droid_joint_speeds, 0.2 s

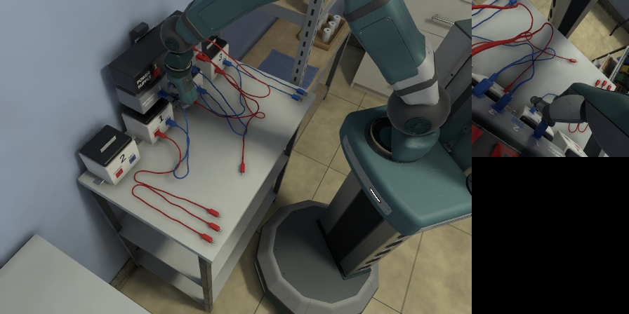R joints 34 37 96 41 -162, 522 -338 167, 45 -52 -73, -44 58 -68, 0, tips 60 54 111, 20 44 119, 6 45 117. Torso joints 714. Base. Camera 575 335 841, -20 -53 -82, -96 29 5

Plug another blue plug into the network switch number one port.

[-0.01, -0.07, 0.09, -0.02, 0.01, 1.00, 0.000, 0.000, 0.000, -0.006, 0.023, 0.004, 0.004, 0.007, -0.001, 0.000, 0.000, 0.000, 0.00]
